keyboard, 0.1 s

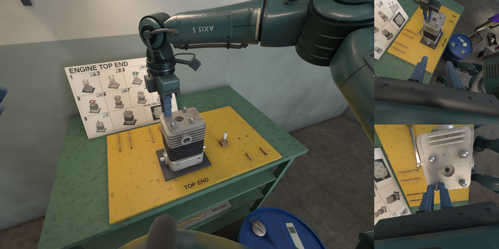R -61 283 386, 0 100 0, 44 0 -90, 13. L -240 106 165, 53 74 40, 60 1 -80, 40. Base. Head -7 41. Camera 514, 0 66 75, 100 0 0

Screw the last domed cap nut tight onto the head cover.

R> z15
